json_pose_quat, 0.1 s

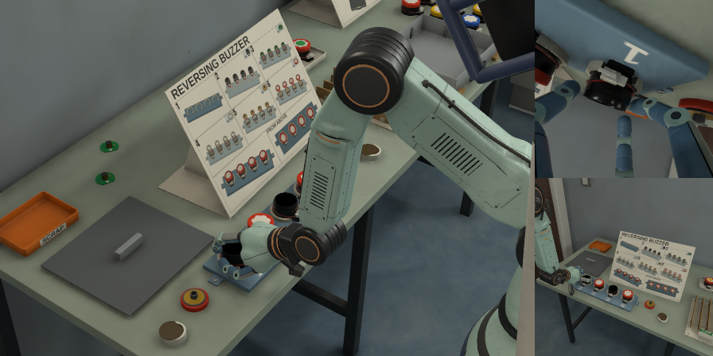R 540 112 851, 82 3 -57, 2 100 8, 47, tips 0 -64 147, 15 9 147, -11 7 147. Base. Camera -231 1038 1996, 46 -63 -62, -81 -59 1
{"arm": {"position": [0.540, 0.112, 0.851], "rotation": [0.460, 0.028, 0.887, 0.030], "gripper": 0.047, "thumb": [0.000, -0.064, 0.147], "index": [0.015, 0.009, 0.147], "middle": [-0.011, 0.007, 0.147]}, "base": [0.000, 0.000, 0.000]}

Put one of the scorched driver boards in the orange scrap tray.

{"arm": {"position": [0.537, 0.112, 0.874], "rotation": [0.422, 0.054, 0.904, 0.048], "thumb": [0.000, -0.062, 0.147], "index": [0.016, 0.010, 0.147], "middle": [-0.012, 0.007, 0.147]}}
